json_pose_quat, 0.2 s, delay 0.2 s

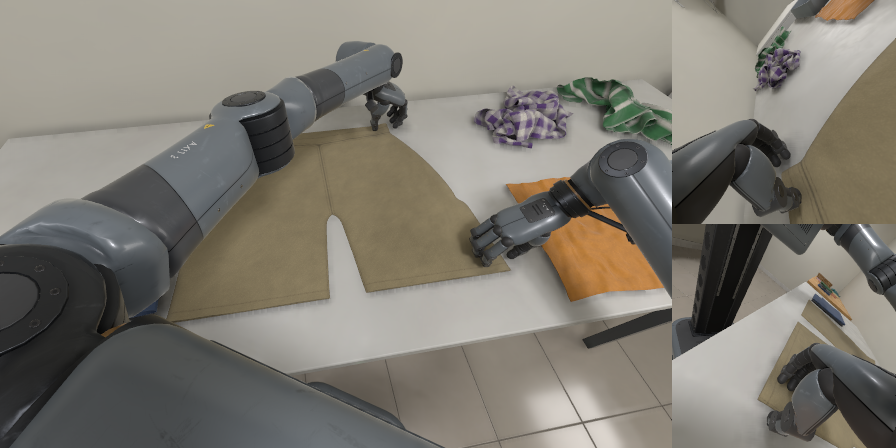R 492 -162 818, 1 1 -100, -51 86 0, 39, tips 17 19 123, 26 75 125, 6 75 124, -15 76 121. L 808 157 818, 15 12 -98, -68 73 -1, 41, tips 17 -18 124, 26 -75 125, 6 -75 124, -15 -75 121. Base. Head 22 54. Camera 116 26 1308, 54 22 -81, 37 -93 0
{"right": {"position": [0.492, -0.162, 0.818], "rotation": [0.003, -0.265, 0.964, 0.002], "gripper": 0.039, "thumb": [0.017, 0.019, 0.123], "index": [0.026, 0.075, 0.125], "middle": [0.006, 0.075, 0.124], "ring": [-0.015, 0.076, 0.121]}, "left": {"position": [0.808, 0.157, 0.818], "rotation": [0.093, -0.364, 0.926, 0.029], "gripper": 0.041, "thumb": [0.017, -0.018, 0.124], "index": [0.026, -0.075, 0.125], "middle": [0.006, -0.075, 0.124], "ring": [-0.015, -0.075, 0.121]}, "base": [0.000, 0.000, 0.000], "head": [0.380, 0.949]}

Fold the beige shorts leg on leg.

{"right": {"position": [0.493, -0.161, 0.815], "rotation": [0.002, -0.266, 0.964, 0.000], "gripper": 0.040, "thumb": [0.017, 0.019, 0.124], "index": [0.026, 0.075, 0.124], "ring": [-0.015, 0.075, 0.121]}, "left": {"position": [0.808, 0.158, 0.812], "rotation": [0.104, -0.362, 0.926, 0.012], "gripper": 0.039, "thumb": [0.017, -0.019, 0.124], "index": [0.026, -0.074, 0.125], "ring": [-0.015, -0.076, 0.121]}, "head": [0.379, 0.950]}
